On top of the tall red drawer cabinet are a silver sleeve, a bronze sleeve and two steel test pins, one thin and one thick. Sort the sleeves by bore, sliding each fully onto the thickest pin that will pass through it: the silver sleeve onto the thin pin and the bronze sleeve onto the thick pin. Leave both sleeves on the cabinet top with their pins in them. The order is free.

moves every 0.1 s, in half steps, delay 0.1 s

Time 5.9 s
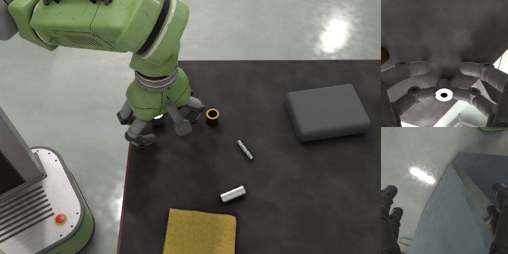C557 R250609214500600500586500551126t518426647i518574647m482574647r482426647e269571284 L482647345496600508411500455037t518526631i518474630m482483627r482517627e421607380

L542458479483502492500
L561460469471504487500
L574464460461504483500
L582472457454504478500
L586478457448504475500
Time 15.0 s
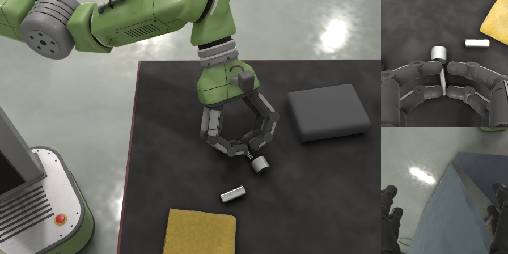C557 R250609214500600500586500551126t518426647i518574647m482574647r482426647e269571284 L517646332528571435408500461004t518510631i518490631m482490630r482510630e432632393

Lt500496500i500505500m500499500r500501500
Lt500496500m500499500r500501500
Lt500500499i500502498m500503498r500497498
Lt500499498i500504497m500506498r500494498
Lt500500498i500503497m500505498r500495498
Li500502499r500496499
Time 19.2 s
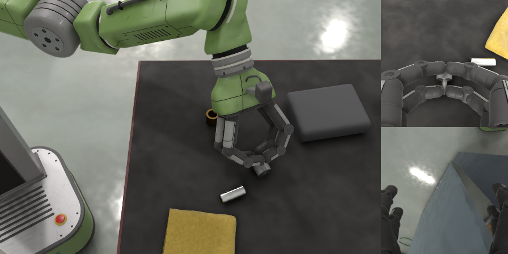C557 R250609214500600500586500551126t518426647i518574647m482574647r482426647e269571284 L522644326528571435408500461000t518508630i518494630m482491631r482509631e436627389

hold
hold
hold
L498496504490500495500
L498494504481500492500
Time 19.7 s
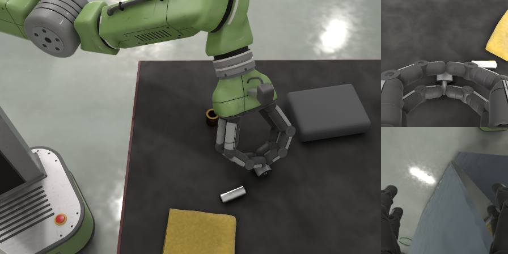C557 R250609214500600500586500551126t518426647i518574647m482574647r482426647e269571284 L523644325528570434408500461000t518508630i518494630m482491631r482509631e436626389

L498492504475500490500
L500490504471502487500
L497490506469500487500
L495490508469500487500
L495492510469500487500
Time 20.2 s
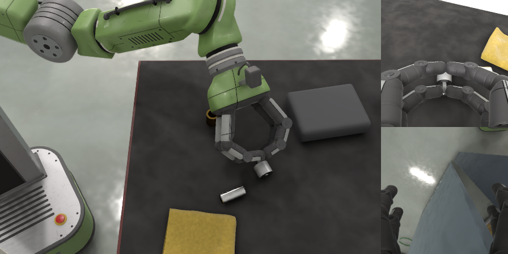C557 R250609214500600500586500551126t518426647i518574647m482574647r482426647e269571284 L522641325534549420408500461000t518508630i518494630m482491631r482509631e431635394

L497492512471500487500
L495494510473500488500
L495492510477500490500
L495494510482500494500
L497492508490500497500
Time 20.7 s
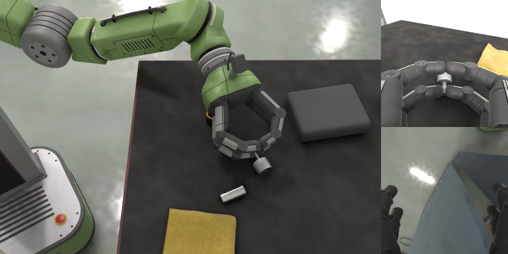C557 R250609214500600500586500551126t518426647i518574647m482574647r482426647e269571284 L522639327538525411408500461000t518508630i518494630m482491631r482509631e426644398

L498494504496500498500
hold
L498498502
hold
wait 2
L495502510508500505500
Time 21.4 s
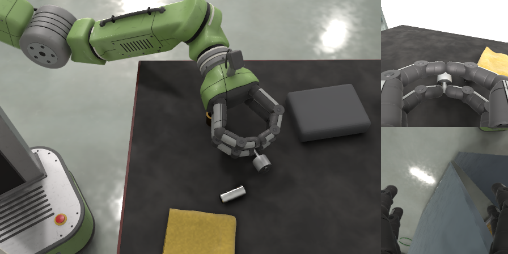C557 R250609214500600500586500551126t518426647i518574647m482574647r482426647e269571284 L521638327538522410408500461000t518508630i518494630m482491631r482509631e425645399

L492506517517500508500
L490506523521500510500
L490508521521500508500
L493510515514500505500
L495510510
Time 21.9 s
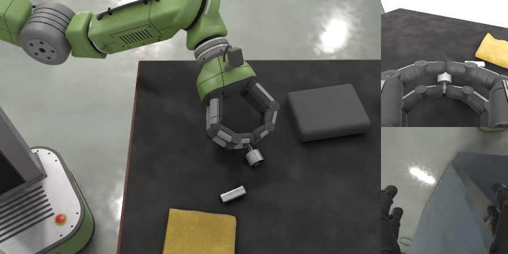C557 R250609214500600500586500551126t518426647i518574647m482574647r482426647e269571284 L519640331536538415408501461000t518508630i518494630m482491631r482509631e425643399

L500508504502500502500
L502504498504500502500
L503502494
L503500492
L503500492
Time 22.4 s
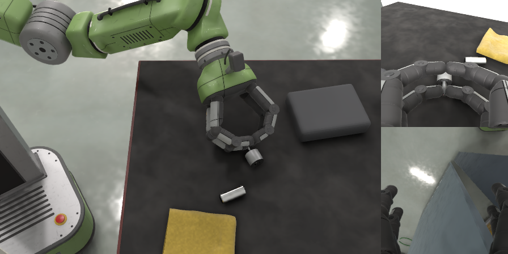C557 R251609214500600500586500551126t518426647i518574647m482574647r482426647e269571284 L519642331536541416408500461000t518508630i518494630m482491631r482509631e426642399

L503500494
L503500494
L503500494
L503500494
L502500496
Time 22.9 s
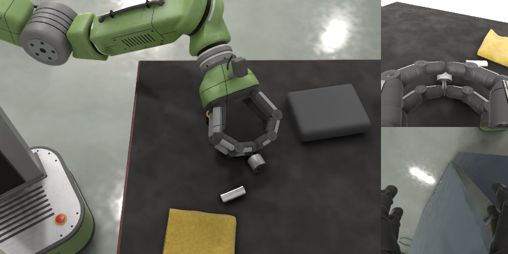C557 R250609214500600500586500551126t518426647i518574647m482574647r482426647e269571284 L520643329536541416408500461000t518508630i518494630m482491631r482509631e426641398

hold
hold
hold
hold
hold
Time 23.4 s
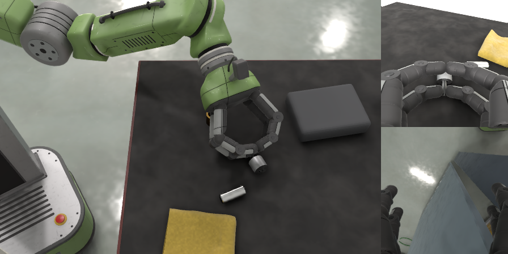C557 R250609214500600500586500551126t518426647i518574647m482574647r482426647e269571284 L521643328536541416408500461000t518508630i518494630m482491631r482509631e427641398

hold
hold
L500498500508500503500
L502496498517500508500
L502494496519500508500
L503496494517500508500
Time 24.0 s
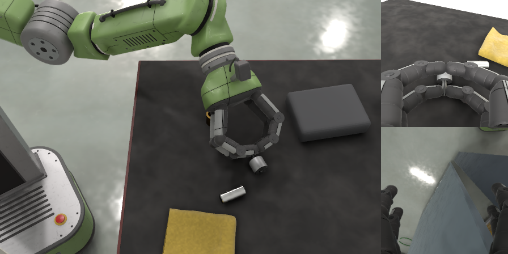C557 R250609214500600500586500551126t518426647i518574647m482574647r482426647e269571284 L521643328535547419408500461000t518508630i518494630m482491631r482509631e428639396

L503500494513500507500
L502496496510500503500
L500498496506500503500
L502498496504500502500
L502500496
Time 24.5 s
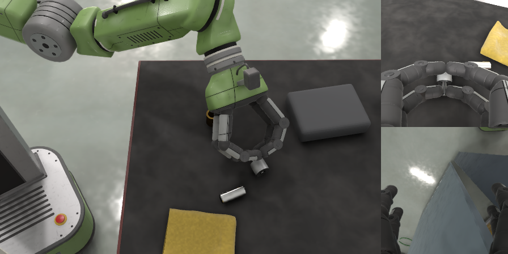C557 R251609214500600500586500551126t518426647i518574647m482574647r482426647e269571284 L521643326532557424408500461000t518508630i518494630m482491631r482509631e432634393

L500498498502500500500
L500498500
hold
hold
hold
Lt500500499i500500499m500502498r500498498
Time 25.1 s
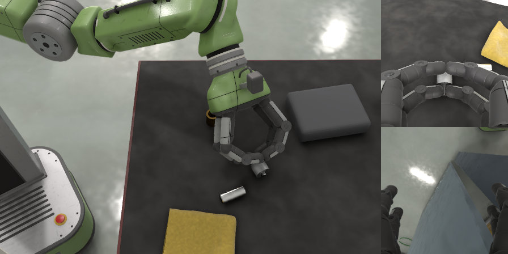C557 R250609214500600500586500551126t518426647i518574647m482574647r482426647e269571284 L522643325532559425408500461000t518508630i518494630m482491631r482509631e433633393

Lt500506501i500493500m500496499r500504499
Lt500512502i500486501m500489500r500511500
Lt500514502i500484501m500487500r500513500
Lm500490501
hold
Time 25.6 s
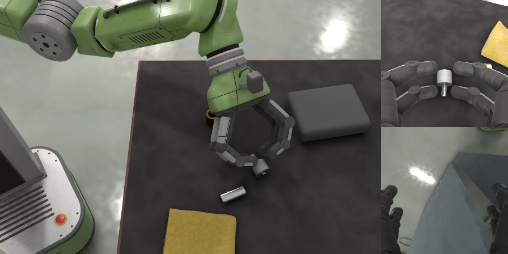C557 R250609214500600500586500551126t518426647i518574647m482574647r482426647e269571284 L522643325532558425408500461023t518520632i518481631m482481630r482519630e432633393

Lt500501499
Lm500499500
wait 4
L498496502
L498488502
L500480502
L500472502
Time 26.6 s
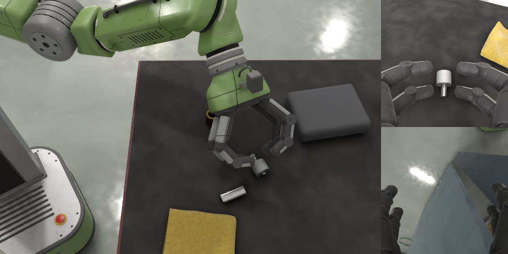C557 R250609214500600500586500551126t518426647i518574647m482574647r482426647e269571284 L522642325532559425408500461029t518522631i518477631m482478631r482522630e433632393

L496468500504504496500
L492464495511508487500
L487466491522518472500
L483476487534528457500
L481488484542536449500
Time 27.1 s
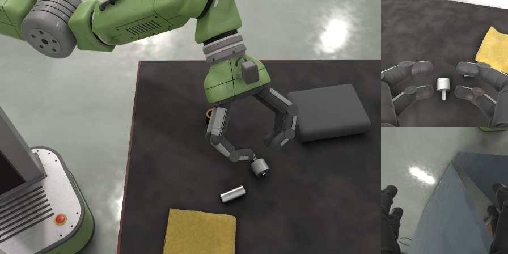C557 R251609214500600500586500551126t518426647i518574647m482574647r482426647e269571284 L521634324533561428406513468029t518522631i518477631m482478631r482522630e433629390

L481498486549540448500
L481500490551544448500
L483502492552546450500
L485504493554546452500
L486506495554546454500
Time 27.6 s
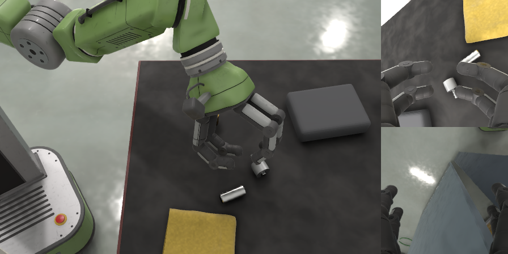C557 R250609214500600500586500551126t518426647i518574647m482574647r482426647e269571284 L516633320541572444422559519029t518522631i518477631m482478631r482522630e431629384

L486508497556548459500
L486508499558550461500
L488506501557550463500
L490508503559550467500
L492506505561552469500
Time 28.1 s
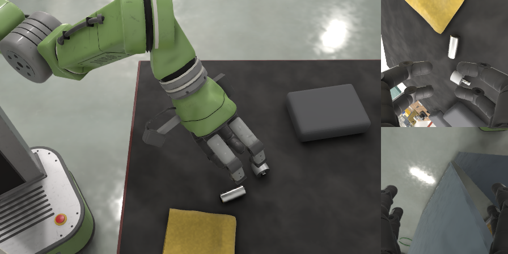C557 R250609214500600500586500551126t518426647i518574647m482574647r482426647e269571284 L513636320550579463469556577029t518522631i518477631m482478631r482522630e427630377

L494506505561552471500
L496502506562552475500
L497500506562552477500
L497502506564552481500
L497500506566552484500
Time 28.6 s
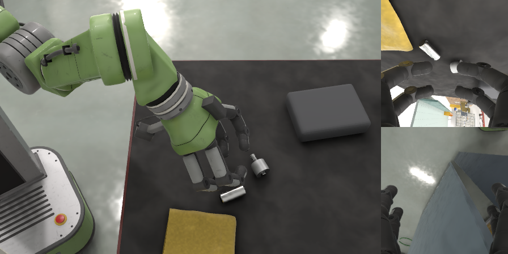C557 R250609214500600500586500551126t518426647i518574647m482574647r482426647e269571285 L511637321557580483522505597029t518522631i518477631m482478631r482523630e425630371

L497498506567550486500
L498496504567550488500
L500494502567550492500
L500494502569550496500
L500494500570548498500
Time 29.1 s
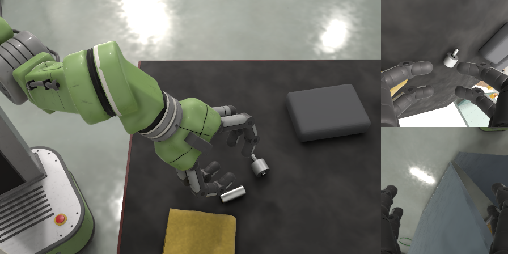C557 R250609214500600500586500551126t518426647i518574647m482574647r482426647e269571285 L511637322564577504559448561029t518522631i518477631m482478631r482523630e423629364

L500494498572548500500
L500492496572548504500
L501494494572544506500
L501494492572544508500
L501496490571542512500
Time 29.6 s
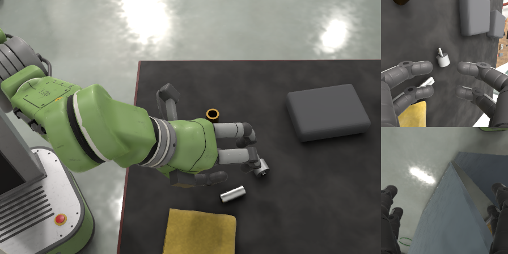C557 R250609214500600500586500551126t518426647i518574647m482574647r482426647e269571285 L511635321568569524572432489029t518522631i518477631m482478631r482523630e422625358

L499498488573540514500
L499500488573538516500
L499504486569536518500
L499506486563530517500
L497512490551524514500
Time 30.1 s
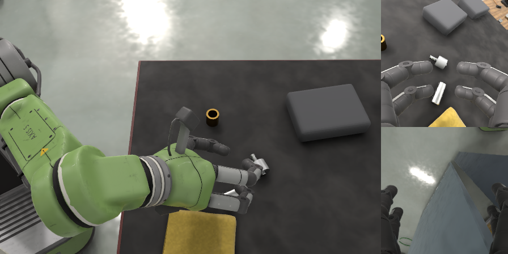C557 R250609214500600500586500551126t518426647i518574647m482574647r482426647e269571285 L511634317571557541564471428029t518522631i518477631m482478631r482523630e420619351

L499516494535516511500
L498516498520510506500
L500506502508504503500
L500504504
hold
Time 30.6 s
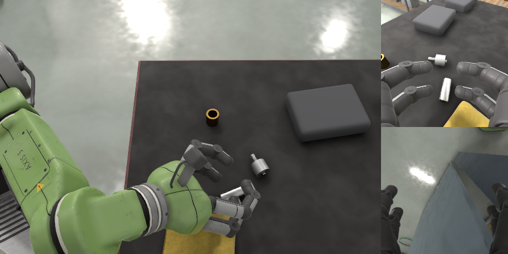C557 R250609213500600500586500551126t518426647i518574647m482574647r482426647e269571285 L511637315573550547554500416029t518522631i518477631m482478631r482523630e420616347

hold
hold
Le500508498
hold
L501500506
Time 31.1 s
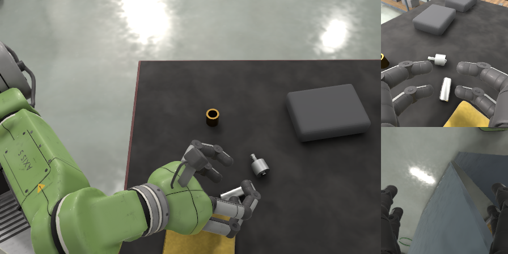C557 R250609214500600500586500551126t518426647i518574647m482574647r482426647e269571285 L511637315573550547554500416029t518522631i518477631m482478631r482523630e420617347

hold
hold
hold
L500506504
L500512504
L502518504
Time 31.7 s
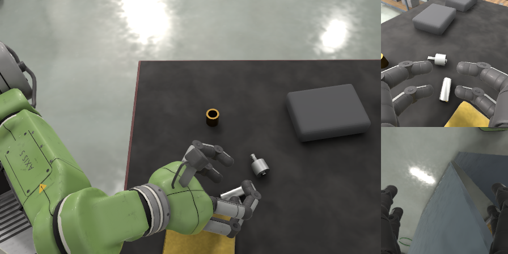C557 R250609214500600500586500551126t518426647i518574647m482574647r482426647e269571285 L511639315573550547554500416029t518522631i518477631m482478631r482523630e420617347

L502522504
L502520504
L500518504
L500512504
L500508504
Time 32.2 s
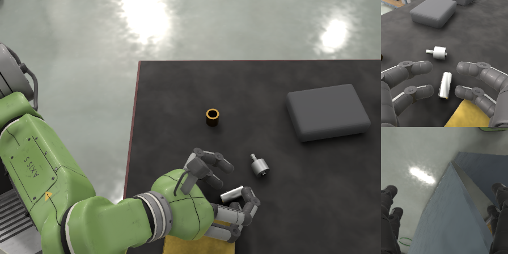C557 R250609214500600500586500551126t518426647i518574647m482574647r482426647e269571285 L512644315573550547554500416029t518522631i518477631m482478631r482523630e420618348

hold
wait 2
Lm500505502r500495502
Lm500507500r500493500
Lm500510495r500490495
Lm500510495r500490495
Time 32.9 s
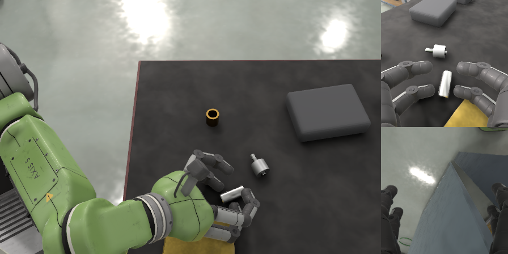C557 R250609214500600500586500551126t518426647i518574647m482574647r482426647e269571285 L512644315573550547554500416029t518522631i518477631m482481632r482519631e420619348

Lm500510494r500490494
Lm500510494r500490494
hold
hold
hold
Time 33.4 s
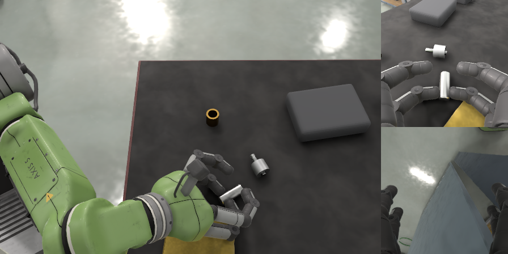C557 R250609214500600500586500551126t518426647i518574647m482574647r482426647e269571285 L512644315573550547554500416029t518522631i518477631m482487627r482514628e420619348

L499488506
L499476510
L498462520494500501500
L495454532485500507500
L496454548469500513500
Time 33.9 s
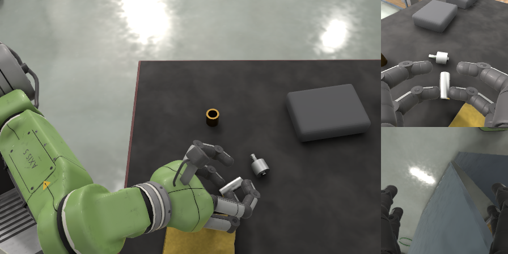C557 R250609213500600501586500551126t518426647i518574647m482574647r482426647e269571285 L511639317572552545554498416029t518522631i518477631m482487628r482514628e420620349

L497462560456498520500
L497472564450498526500
L499480560445496527500
L497488556445496529500e537498557
L497492554447496532500e539496562
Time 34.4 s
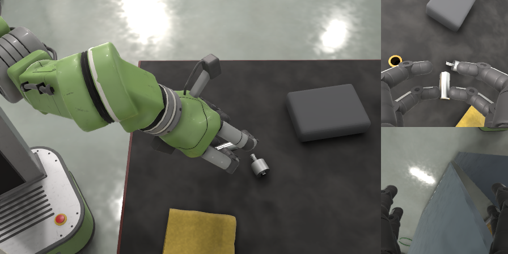C557 R250609214500600500586500551126t518426647i518574647m482574647r482426647e269571285 L510632330558579517558474423029t518522631i518477631m482487628r482514628e424624362

L497496554447494532500
L495498554447494534500
L494504552449494536500
L494504552449494538500
L494508550451494538500
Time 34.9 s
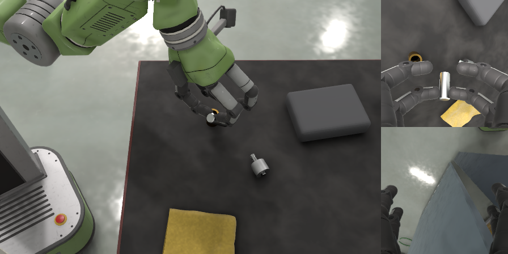C557 R250609214500600500586500551126t518426647i518574647m482574647r482426647e269571284 L508632342533592478571460441029t518522631i518477631m482487628r482514628e432622380

L492512549451494538500
L492514542457496534500
L495516536465496529500
L496518526478498520500
L494520518487498513500
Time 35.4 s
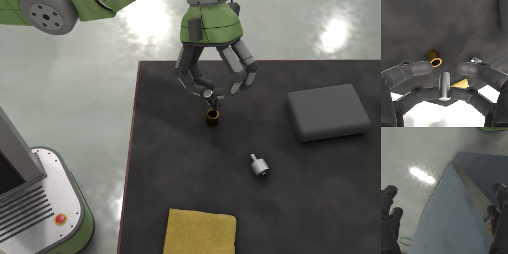C557 R251609214500600500586500551126t518426647i518574647m482574647r482426647e269571284 L505635352509583446584465459029t518522631i518477631m482487628r482514628e434621398

L495512510
hold
hold
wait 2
L500506502
L502514500
